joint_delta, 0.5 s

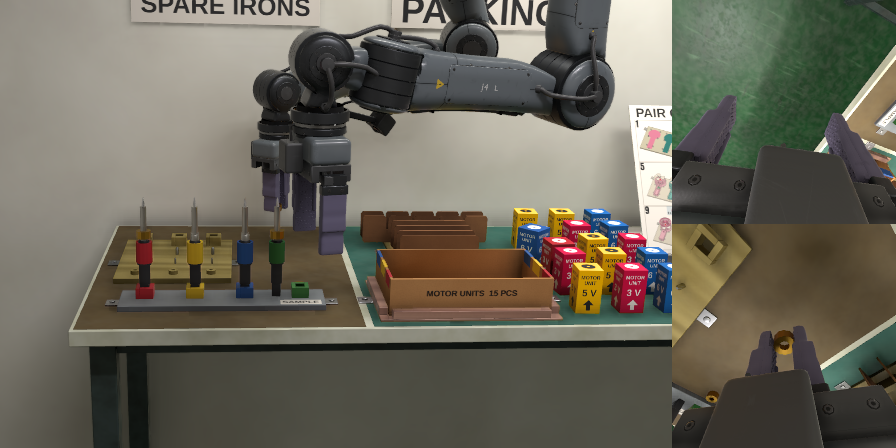R joints -22 -2 20 103 -31 -80 58, 270 -329 89, 0 -1 -100, -73 -68 1, 21. L joints -7 -5 8 110 -18 -102 9, 383 253 205, 0 0 -100, 0 -100 0, 94. Torso joints 648. Base. Camera 736 1310 528, -32 -91 -27, -94 33 3

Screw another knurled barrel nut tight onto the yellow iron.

R587508366506486401477494 L500500501500500500499500
